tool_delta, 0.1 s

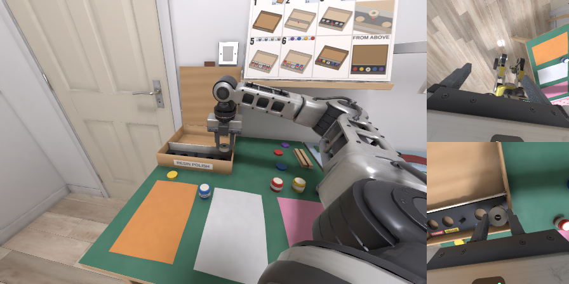R 41 276 452, 4 99 17, 98 -1 -18, 38. L -367 -9 -32, 0 100 0, 74 0 67, 110. Base. Head -42 30. Camera 369, 0 50 87, 100 0 0

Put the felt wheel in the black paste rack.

R496450499501500500496 L500500500 B500500500
